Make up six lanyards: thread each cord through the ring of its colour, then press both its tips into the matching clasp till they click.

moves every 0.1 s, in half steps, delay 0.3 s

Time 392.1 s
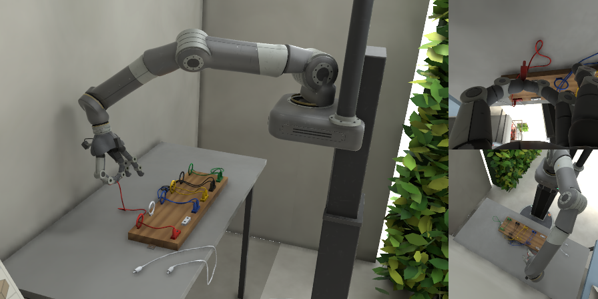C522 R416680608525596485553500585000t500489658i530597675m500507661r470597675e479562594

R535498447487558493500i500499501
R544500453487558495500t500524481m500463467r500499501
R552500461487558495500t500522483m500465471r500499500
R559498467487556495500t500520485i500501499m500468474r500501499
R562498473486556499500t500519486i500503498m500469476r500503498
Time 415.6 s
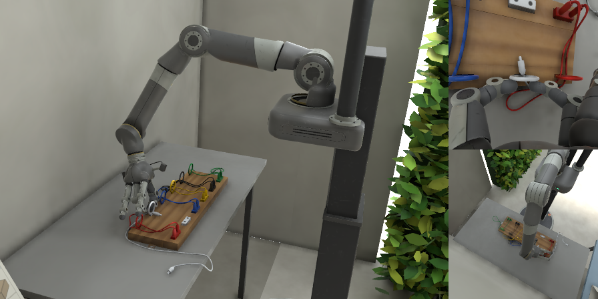C522 R444705606527589463469472409018t500478657i530624657m500520660r470623658e480562634

R500492500502500500500
R500484502504500501500
R498474501508502508500
R496468501515504516500
R498464500520504521500
R500468498523506524500
R509474496521506523500
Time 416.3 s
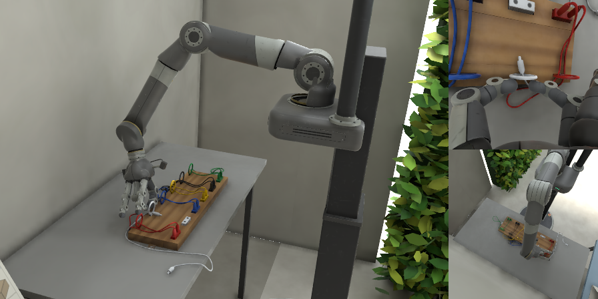C522 R444702607524591466469474408018t500478658i530624657m500519660r470623658e481556633

R522480493518504519500
R535492492514500511500
R540506487510498509500
R529518490511498507500
R511520496509500506500
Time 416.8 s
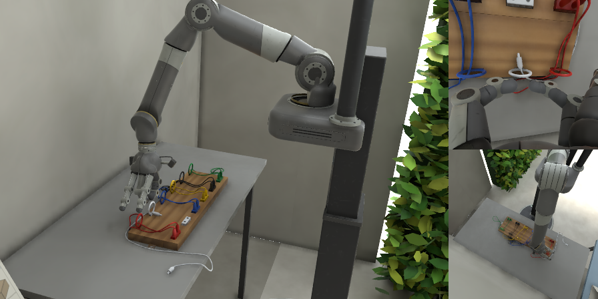C522 R445695606504599484469485406018t500478658i530624657m500519660r470623658e485537622

R502512499505500503500
hold
hold
hold
R500508500
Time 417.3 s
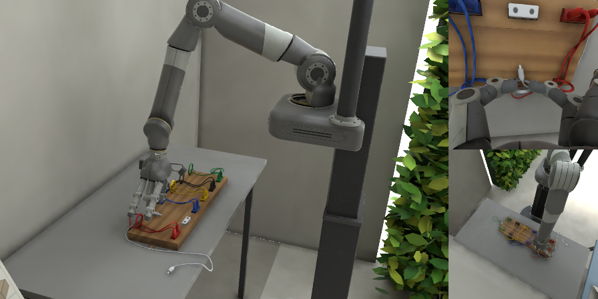C522 R451698604498600492470491405018t500478658i530624657m500519660r470623658e485536614

R500518498502500500500
R502530499504500499500
R500536498504500499500
R500534498
R500526500502500500500
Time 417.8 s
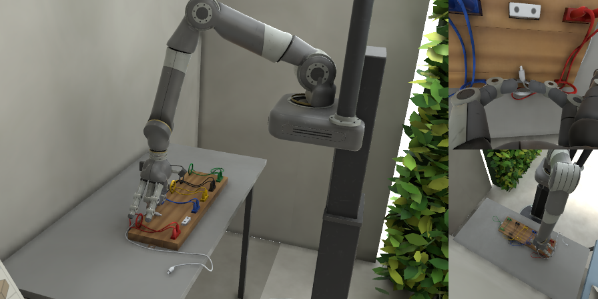C522 R451700605498600492470492405018t500478658i530624657m500519660r470623658e485537613

R500516502
R500508500
hold
Rt500500501
Rt500503501m500496500
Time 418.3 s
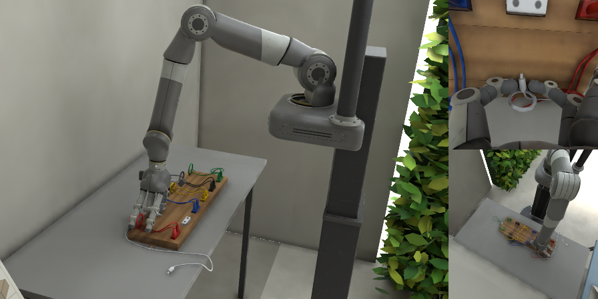C522 R451707604498600495470495405018t500478657i530624657m500519660r470623658e482544610

Rt500504501
Rm500495500
Rt500503501m500496500
Rt500503501
Rt500498501m500499500
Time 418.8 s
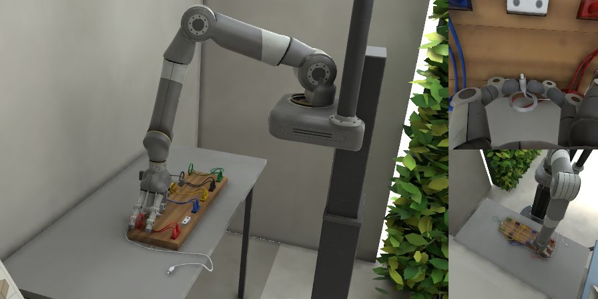C522 R451708604498600495470495405012t500481657i530624657m500516660r470623658e482544610

Rt500501499i500498502m500495497r500499500
Rt500504497i500494505m500490494r500496503
Rt500507496i500493506m500487492r500492506
Ri500492506m500489494r500493505
Rt500508497i500492506m500488494r500495504
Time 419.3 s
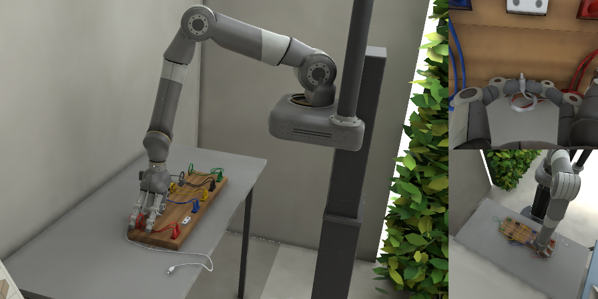C522 R451708604498600495470495405007t500482657i530624658m500513659r470621660e482544610

R502500500494500501500i500492506r500497502
R503496503489500502500i500492505r500497502
R503488505480500506500i500492505m500488494
R502482500473500508500t500507497i500492505m500490495e516498623
R502478500469500509500t500506498i500492505m500491496r500502498e526504634
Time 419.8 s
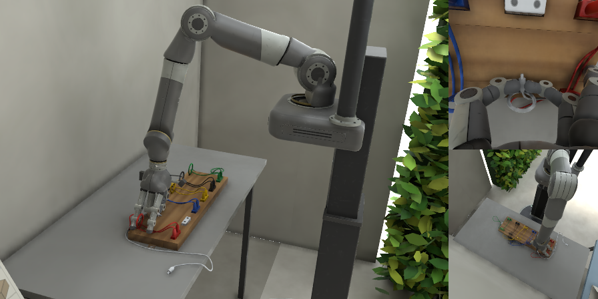C522 R451708604498600493470493405004t500483657i530613666m500511658r470610669e482544613

R502478500469500509500t500505498i500493504m500492497e536514642
R504480499471500510500t500504498m500493497e545524640
R511482498473500508500t500503498m500494497e547528622
R524484493482500506500t500502499i500498501m500496498e538518583
R538492486494500501500i500500499r500508495e521504540
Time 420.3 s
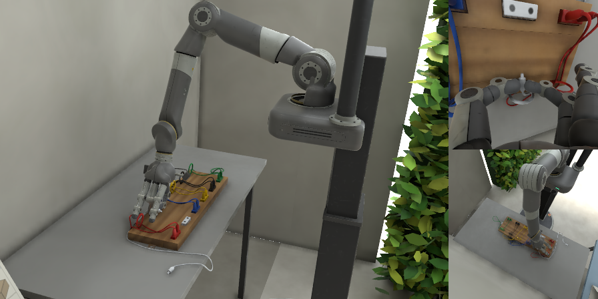C522 R452703604490594468472467410005t500483657i530600674m500511659r470603674e487545643

R542504485504498493500t500502499i500502498m500497498r500510494e493492484
R536516486511496486500i500505497m500497499r500510493
R529522488519494482500i500507496r500508494
R527524492522496478500i500506497m500496498r500504497
R520520494519496482500r500499500
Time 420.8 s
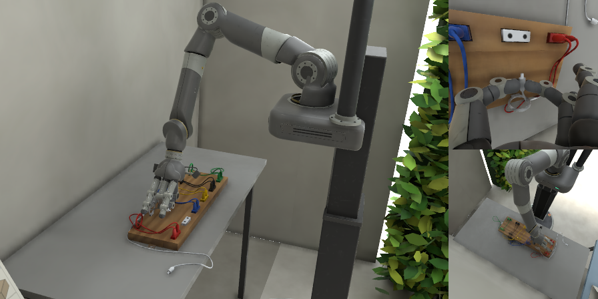C522 R459700601490591460473459413005t500483658i530599674m500512660r470606672e493547659

R511514496513498487500m500497498r500497502
R506506499508498492500t500501500i500499500m500499500r500499501
Rt500499500i500498501m500501500r500502499
Rt500498500m500502500
Rt500496500m500503500
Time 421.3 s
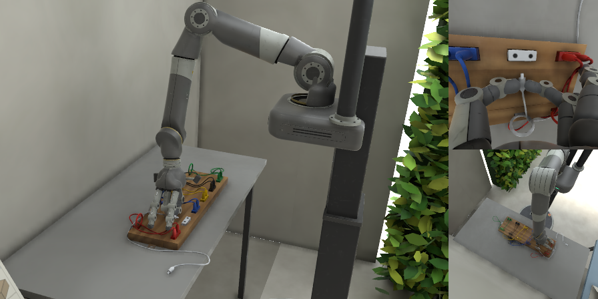C522 R466706599506597475471478407006t500483658i530606670m500512660r470611668e484544632

Rt500495500m500504500
Rt500497500i500508495m500505500r500505496
Ri500513491m500504500r500508493
Ri500514490r500509492
Ri500511492r500508494
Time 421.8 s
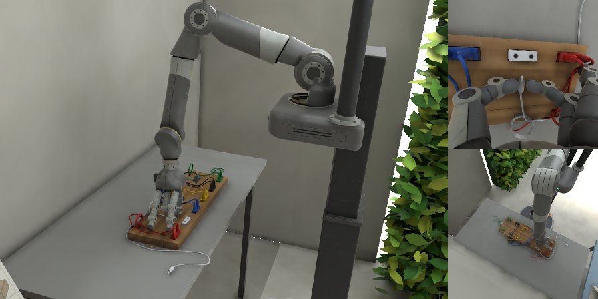C522 R466706599507597476471479407013t500479658i530605671m500516660r470613667e484544630

Ri500508494r500505496
Ri500506496r500503498
Ri500504497r500501499
R500496500
R500490500
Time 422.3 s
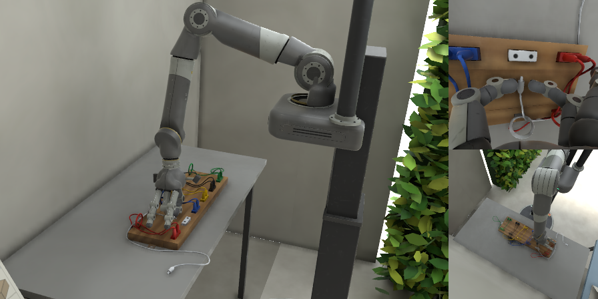C522 R466706599507597476471479407017t500478658i530622659m500519660r470624658e484544630

R496484501505502503500r500503497
R487482503511502505500
R478482505517502508500
R476486507522502509500
R478488507520502509500
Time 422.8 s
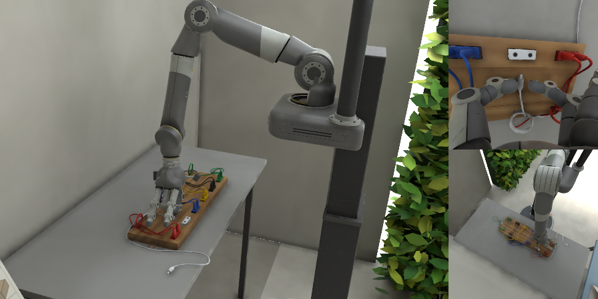C522 R466704600506598479471481406017t500478658i530625657m500519660r470621660e484542628

R483492504515500508500
R491496504509500504500
hold
hold
R500508500502502499500
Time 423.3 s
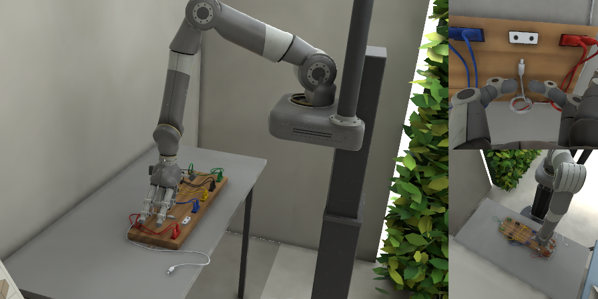C522 R460701601498600494470494405017t500478658i530625657m500519660r470622659e485536610

R498516500505506497500
R498522500507508497500
R500524502507506497500
R500522500
R500518500t500504500m500496500r500502498
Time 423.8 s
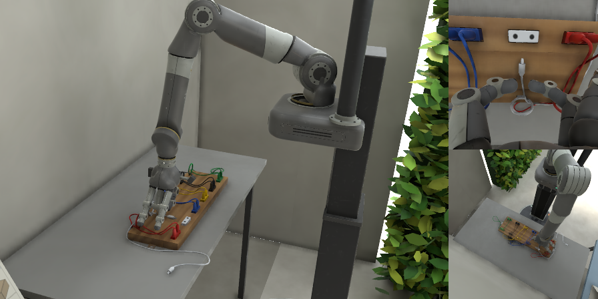C522 R459703602499600498467497406017t500478658i530625657m500519660r470622659e485538604

R500514500t500505500m500495500
R500508500t500505500m500495500
Rt500504500m500495500
Rt500503500m500495500
Rt500503500
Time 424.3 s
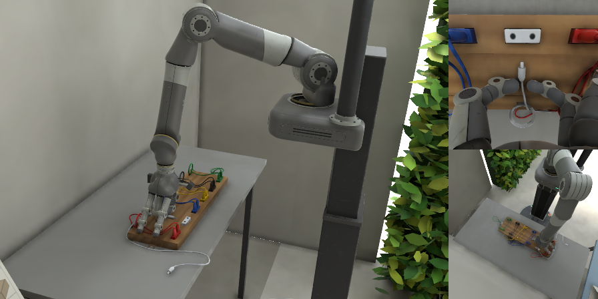C522 R459708602500600500465500406011t500481658i530625657m500516660r470622659e483543600

R500504500t500503501m500496501
Rt500503501m500496501
Rt500504501m500496501
Rt500504500m500495500
Rt500505500m500495500r500503497
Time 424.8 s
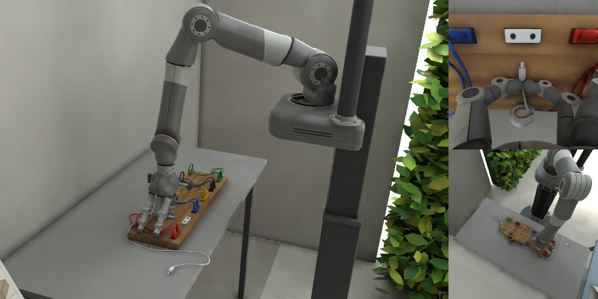C522 R459708602500600500465500406001t500485657i530625657m500510660r470622660e483543601

Rm500498500
Rt500509494i500498502m500485490r500501499
R502502500t500518487i500495504m500471478r500498501
R500496500t500524481i500491507m500463467r500494505
R500482500i500492507r500492507
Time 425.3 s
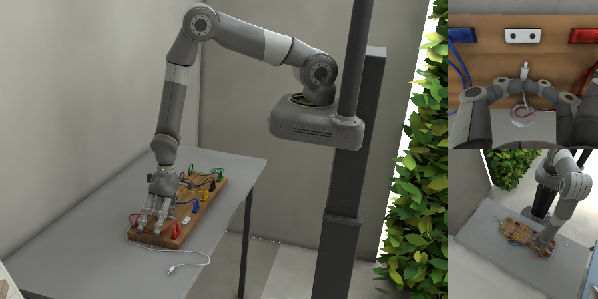C522 R459708602500600500465500406000t500488659i530625657m500508661r470621660e483543600

R501472502t500523483i500492506m500465470r500492506
R502474500t500520486i500492506m500468475r500493505
R500480500t500517488i500492505m500472479r500492505
R500488500t500514491i500492505m500476484r500492505
Rt500511493i500492505m500481488r500493504
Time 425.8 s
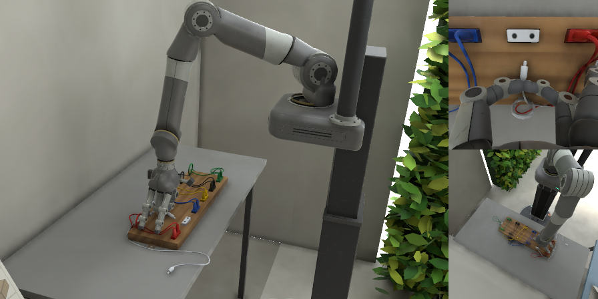C522 R459704602500600500465500406000t500490657i530615665m500507659r470613667e484540601

Rt500509494i500492505m500484490r500495503
Rt500507496i500494503m500487493r500499501
Rt500508495i500499500m500487492r500501499
R500498500m500486492r500504497
R500492500t500509494i500501499m500485491r500505497
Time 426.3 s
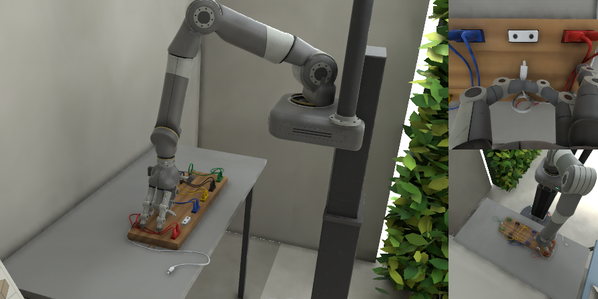C522 R460702602500600500465500406000t500489658i530603673m500507660r470603673e485537600

R502484499t500510494m500485490r500501499
R505472497500492500500m500484490
R507462496500484500500t500511493i500499500m500483489r500499500
R510458494500470500500i500499501r500498501
R514462493500458500500m500482488r500497501e520464492
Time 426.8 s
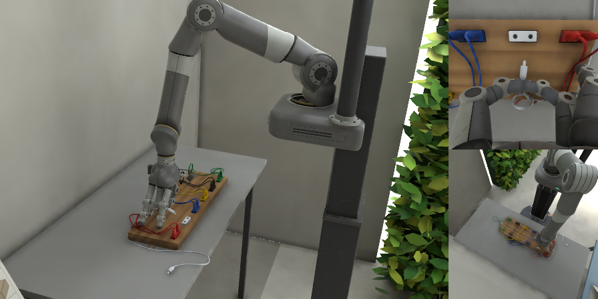C522 R460699602500600500466500406000t500488658i530601673m500507660r470606671e486535600

R516470492500448500500t500512492i500502499r500497501e518470494
R519478488502444500500i500503498m500481487r500500499e514476503
R522486487501444506500t500513492i500504497m500480487r500503498e511480513
R524492487497446514500i500504498m500479486r500504498e509482523
R524496487491450522500t500513491i500504498m500479485r500504498e504486542
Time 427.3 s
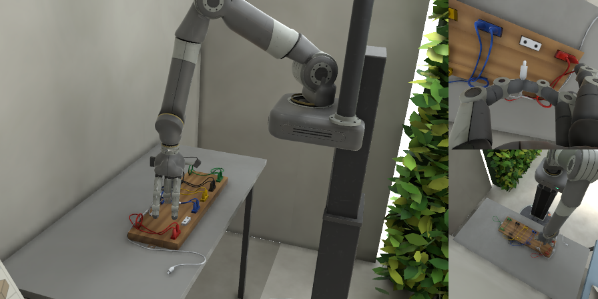C522 R463689600500600500504500400000t500489658i530601673m500507660r470602673e491526600

R523500489487452530500t500514491m500478485e497496565
R523504489482456533500m500477484
R523508491477464536500t500515490
R521514489470474538500m500476483
R519518490466482539500i500499500m500476482r500499501
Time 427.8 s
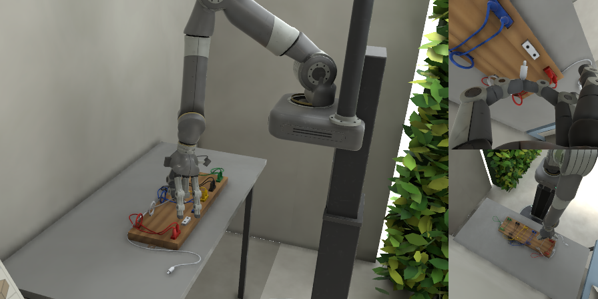C522 R469688596482598490551500414000t500489658i530606670m500507660r470606670e493522609

R516522492467490537500t500516489m500475482
R514524493467496535500i500499501m500474481
R509520496475500527500t500517489i500499501r500498501
R506514499484500517500t500517488m500473480
R502508500492500508500i500496502m500473479r500497502
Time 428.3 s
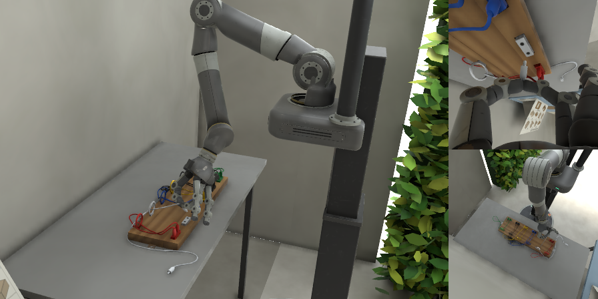C522 R473691592457582462567501426000t500489658i530605671m500507660r470606670e488539640

Rt500515490i500494503m500476483r500493504
Rt500512492i500492504m500480487r500492504
Ri500493504r500494503
Ri500495502r500496502
Ri500497501r500497501
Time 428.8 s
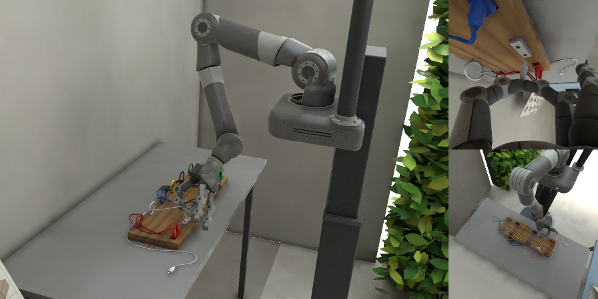C522 R474694591447570452567501426000t500489658i530601673m500507660r470601674e489554654

hold
hold
hold
hold
hold
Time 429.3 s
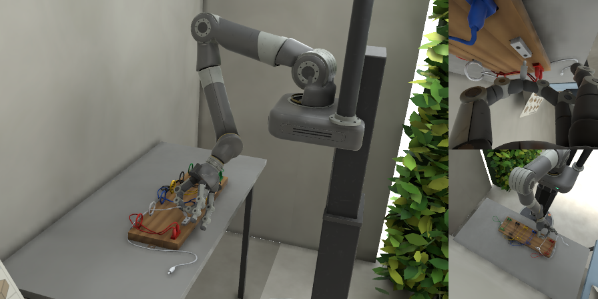C522 R474694591447570452567500426000t500489658i530595676m500507660r470594676e489554654

R500506498
R499512498
R497514497e500516508
R497514495e500516508
R497510495e498514500
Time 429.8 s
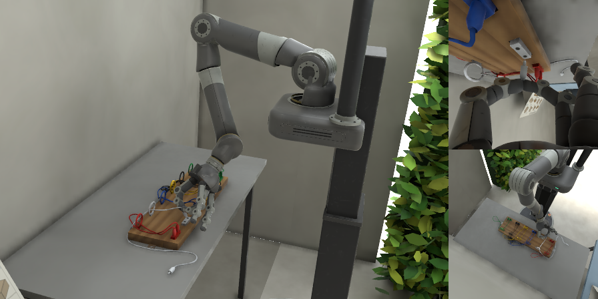C522 R475695591447570452567500426000t500489658i530595676m500507660r470594676e489554654

R495508495e496510493
R493506494
R493506494
R495506495498500500500t500511493m500482488r500501500
R497506497t500510494i500502499m500484490r500502499
